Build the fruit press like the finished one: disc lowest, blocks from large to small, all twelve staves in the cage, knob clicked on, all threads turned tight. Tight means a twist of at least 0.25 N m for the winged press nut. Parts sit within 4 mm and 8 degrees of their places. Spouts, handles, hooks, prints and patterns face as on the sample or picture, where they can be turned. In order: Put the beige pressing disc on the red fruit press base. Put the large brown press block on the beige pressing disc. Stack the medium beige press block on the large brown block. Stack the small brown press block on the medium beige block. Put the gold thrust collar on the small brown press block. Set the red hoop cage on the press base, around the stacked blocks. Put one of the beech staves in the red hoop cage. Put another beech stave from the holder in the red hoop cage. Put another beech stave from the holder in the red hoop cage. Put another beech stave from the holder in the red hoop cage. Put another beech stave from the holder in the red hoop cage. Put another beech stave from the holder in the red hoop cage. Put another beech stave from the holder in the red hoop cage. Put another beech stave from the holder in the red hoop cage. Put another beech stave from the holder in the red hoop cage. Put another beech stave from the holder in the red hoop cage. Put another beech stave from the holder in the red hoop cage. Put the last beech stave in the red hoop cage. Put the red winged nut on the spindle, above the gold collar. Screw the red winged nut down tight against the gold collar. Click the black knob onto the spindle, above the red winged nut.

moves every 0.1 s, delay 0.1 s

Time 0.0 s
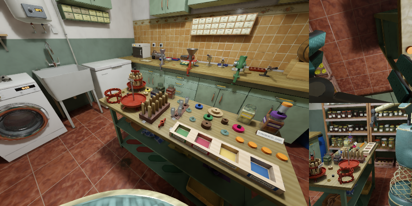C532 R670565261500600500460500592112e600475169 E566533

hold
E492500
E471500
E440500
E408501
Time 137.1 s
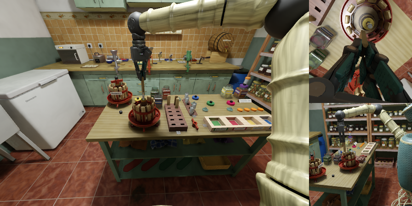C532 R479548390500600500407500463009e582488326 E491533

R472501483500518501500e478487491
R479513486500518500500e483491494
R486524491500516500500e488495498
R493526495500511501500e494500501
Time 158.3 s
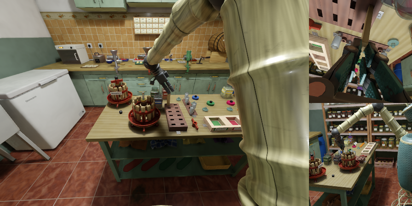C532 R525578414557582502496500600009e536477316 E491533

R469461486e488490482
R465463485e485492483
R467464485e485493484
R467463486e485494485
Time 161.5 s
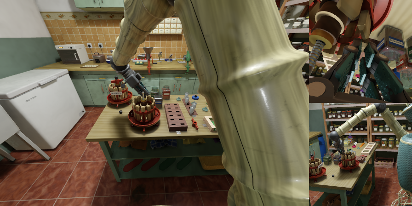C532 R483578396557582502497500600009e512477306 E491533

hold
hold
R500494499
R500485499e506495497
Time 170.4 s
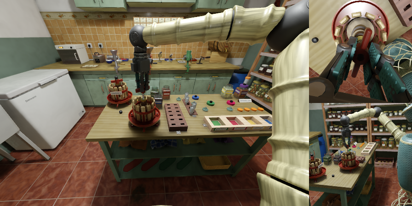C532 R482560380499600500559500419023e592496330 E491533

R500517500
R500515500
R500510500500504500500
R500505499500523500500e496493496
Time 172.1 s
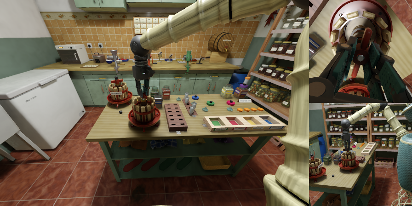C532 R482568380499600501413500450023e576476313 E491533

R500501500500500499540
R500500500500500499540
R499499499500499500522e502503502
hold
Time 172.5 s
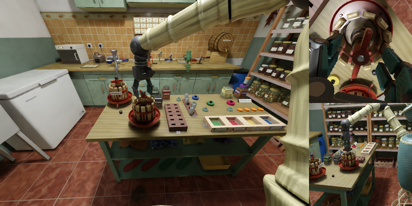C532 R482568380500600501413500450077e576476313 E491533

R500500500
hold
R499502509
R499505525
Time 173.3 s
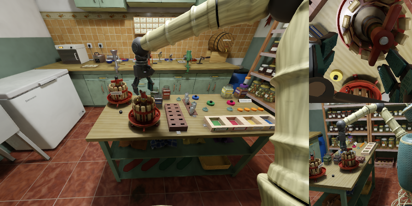C532 R482569393500600500416500446084e573481321 E491533

R518500518501490500500e513511509
R527500508501490500500e524507501
R533500495501490500500e532503493
R534500482500490500500e537500486
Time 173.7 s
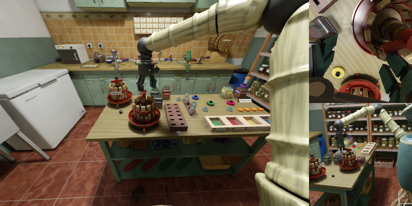C532 R489570400500600500425500434084e579486324 E491533

R530500473500490499500e536499483
R521500467500490499500
R508500467500490500500
R494500470499490500500
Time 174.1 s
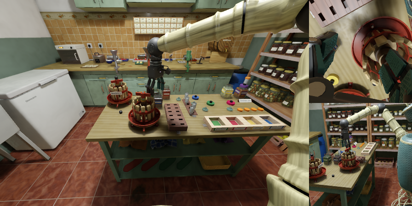C532 R501570390500600501436501423084e594486318 E491533

R480500478499490499500
R467501489499490499500e480499510
R458501501500490500500e471503518
R454501513500490500500e463505523
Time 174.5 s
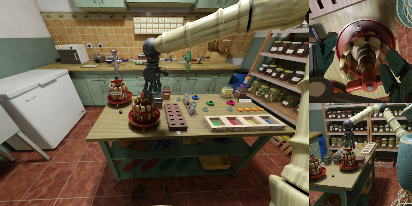C532 R494570381500600501448501414083e592484317 E491533

R456501522500490500500
R462501529500490500500
R475501532500490501500
R491500532500490501500
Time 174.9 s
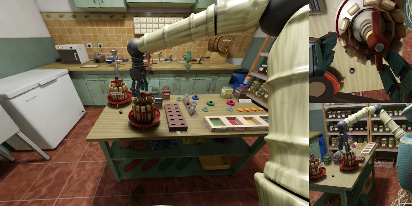C532 R476571389501600500462500407084e576488327 E491533

R508500528501490501500e504515514
R522500521501490500500e518513508
R534500512500490500500
R540500501500490500500
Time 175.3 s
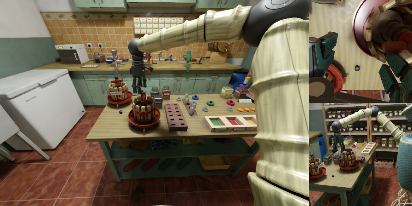C532 R478571401500600500477500403084e575494333 E491533

R539500491501490500500
R534500482500490500500e539503487
R522500476500490500500e531502488
R508501472500490500500e519499490
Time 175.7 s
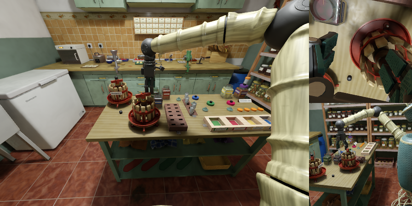C532 R494571398500600500492500400084e591495330 E491533

R490500471500490499500e503496495
R473500473500490499500e487495501
R460501480499490500500e474495507
R452501487499490500500e464497512
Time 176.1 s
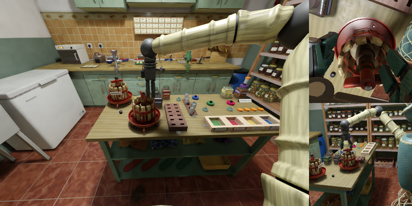C532 R491571386500600501507501400083e594494327 E491533

R451500497500491500500e460500515
R454501507500490500500e461505517
R465501516500490500500e468509517
R479501524500490501500
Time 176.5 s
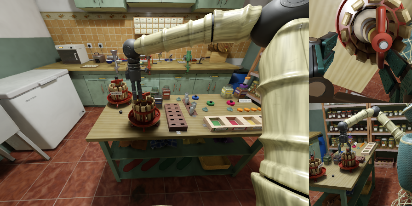C532 R471571385501600500522500402084e578494333 E491533

R496500528500490501500
R512500530500490501500
R525500527501490501500
R535501521501490500500e527511503
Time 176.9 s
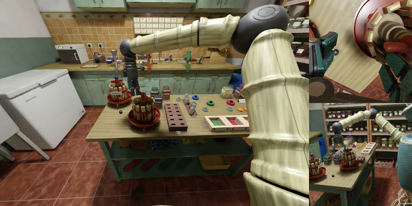C532 R468571396500600500537500407084e573499339 E491533

R539500511500490500500e532510499
R536500500500491500500e534506495
R528500488500490500500e530503492
R517499476500490499500e525499490
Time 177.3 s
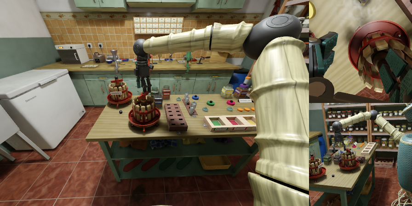C532 R483572401500600500550500413083e586503338 E491533

R503501468500490499500e515497491
R489500462500490500500e504494494
R475500461500490500500e492493498
R464500465500490500500e479492502
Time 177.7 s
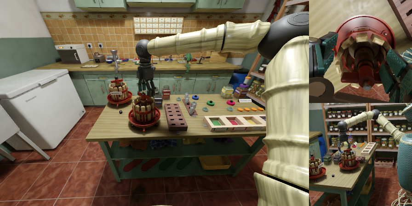C532 R485572388500600500563501422083e593502335 E491533

R459501474499490500500e471495506
R459501485499490500500e467498509
R465500499500491500500e469503511
R472501512500490500500
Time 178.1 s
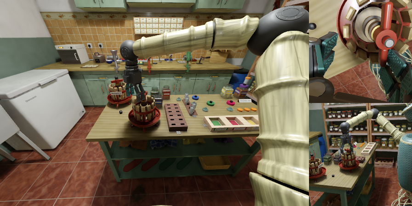C532 R469572377500600500574500433084e582499337 E491533

R483501525500490500500
R497501534500490501500
R510500537500490501500
R521500535500490500500e511516509
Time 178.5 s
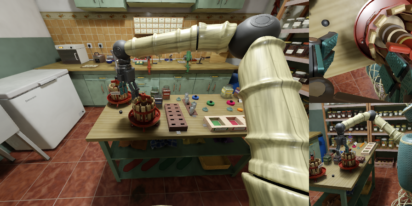C532 R462572386500600500583500445084e573503342 E491533

R527501527500490500500e519514506
R531501516500490500500e525510501
R529500501501490500500e528505496
R525500485501490500500e529501492
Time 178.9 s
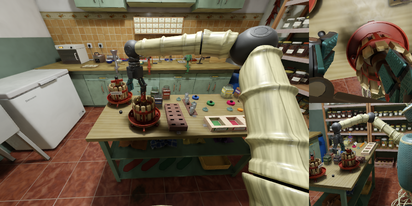C532 R473573398500600499591500458084e580509345 E491533

R518500471500490500500e527498490
R509500459500490500500e522496490
R497500452500490500500e512494491
R487500451500490499500e501493494
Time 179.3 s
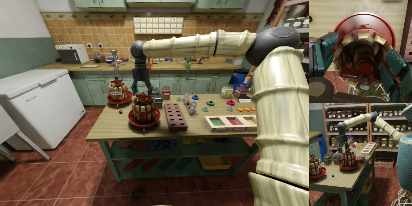C532 R480573387500600501596501472083e591509341 E491533

R480500458499490499500
R477500469499491500500
R485500486499493500500
R501498504
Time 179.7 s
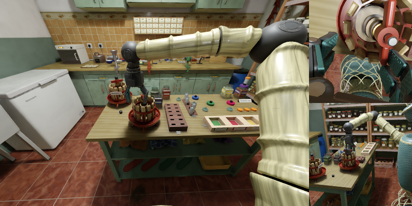C532 R473573370500600501599500487084e589506339 E491533

R514498517
R522498525
R522497525e516511502
R516498519e512509502
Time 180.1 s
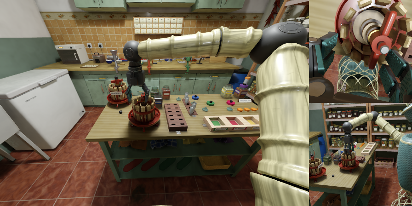C532 R477572375500600500599500490084e592507339 E491533

R509500511500500500460
R503500503500500500460
R500500500501500500460
R500500500501500500460
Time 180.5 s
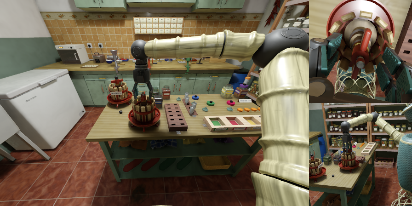C532 R482572380500600500599500490061e596510340 E491533

R500500500500500500460
hold
hold
hold
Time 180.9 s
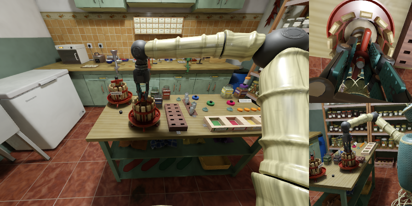C532 R482572380500600500599500490023e596510340 E491533

hold
R500500500500516499500
R500500500500532499500
R500500500500538499500e495485491
R500500500500538499500
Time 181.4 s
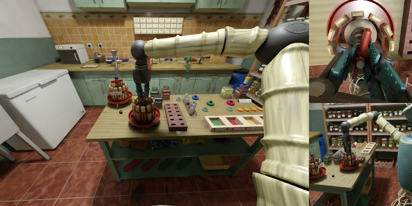C532 R482572381500600500592500460023e595507338 E491533

R500500500500538499500
R500500500500538499500e493483489
R500500500500535499500
R500500500500530499500
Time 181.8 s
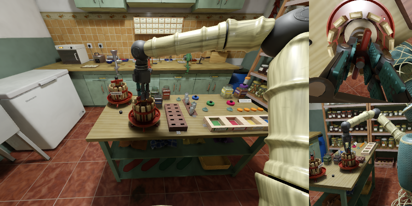C532 R482572380499600500556500417023e592500333 E491533

R500500500500528499500e493488491
R500500500500526500500
R500500500500517500500
hold
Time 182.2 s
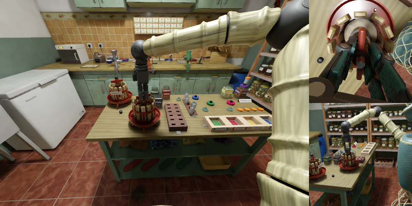C532 R482572380500600500522500402024e590495330 E491533

R500500500500503500500
hold
R500500500500502500518
hold
R500500500500502500500
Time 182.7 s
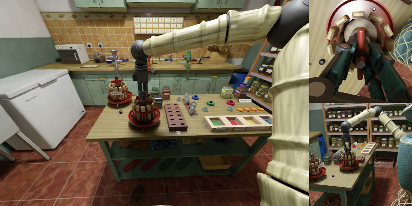C532 R482572380500600500520500402025e589494329 E491533

hold
R499498500
R499491500
R499481500
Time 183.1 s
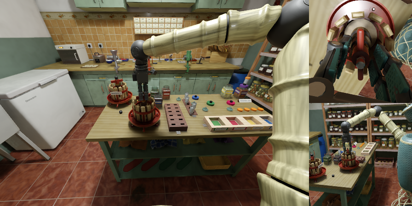C532 R482572380500600500518500402042e589494329 E491533

R494469502500502500500e494492495
R486464506500503500500e485491497
R472481512500504500500e471494505
R462505517500506500500e460501513
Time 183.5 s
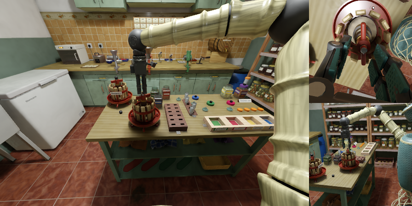C532 R480560382500600500516500401042e586491327 E491533

R459523519500507499500e458507518
R461530518500506500500
R462532517501506500500
R462533517501506500500
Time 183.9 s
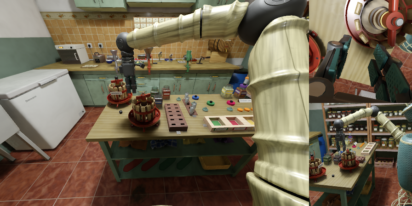C532 R463567389500600499507499400042e569493334 E491533

R461532516501506501500
R462533516501506501500e461519516
R465536516500507500500e462522517
R468539514500507500500e466522515
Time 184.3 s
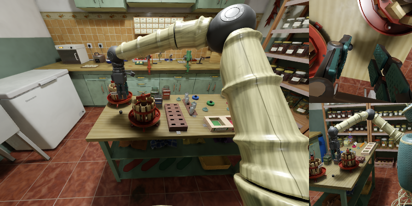C532 R447581397500600500497500400042e550499341 E491533

R475543510501506501500
R484544507501505501500
R493536504501504501500
R497525501
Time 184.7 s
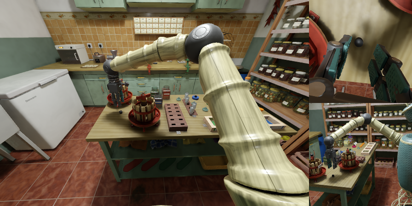C532 R436598402500600500488500401042e538508347 E491533

R499512500
R500504500
hold
hold
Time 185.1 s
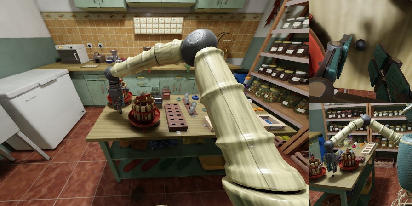C532 R435605402500600500486500401042e536510348 E491533

R500512499e500506504
R500524499e498511507
R501527500e498512507
R501519500e498508505
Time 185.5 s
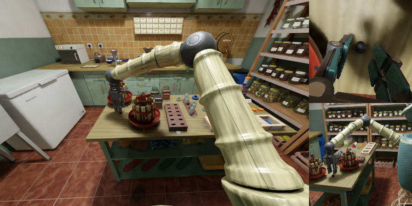C532 R435610402500600500486500401042e536513350 E491533

R501510500e498504503
R500505500500501500468e499502501
Re499502501
R499501500500500500500
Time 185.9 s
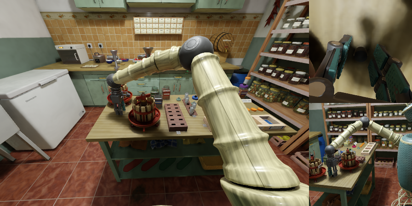C532 R436616402500600500486500401041e536515351 E491533

hold
hold
hold
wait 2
R500491499
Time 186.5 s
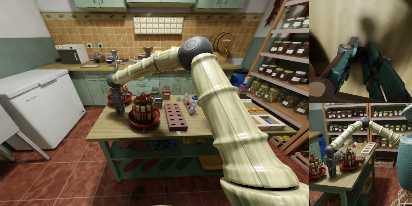C532 R435617402500600500486500401020e535515351 E491533

R500480499
R500465500
R501454500e506483490
R505449497e510481489
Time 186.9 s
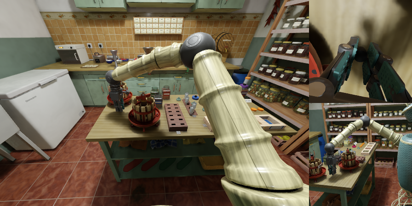C532 R436608402500600500486500401020e536511349 E491533

R510448495e514479487
R518451492e521477486
R526457488e527477485
R533463485e534478484
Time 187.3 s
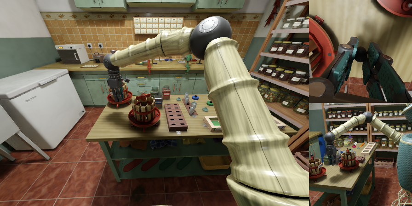C532 R440586400499600501486500401020e543502343 E491533

R538468482e539480483
R541471481e541481482
R542472481e541483481
R541472481e541485480
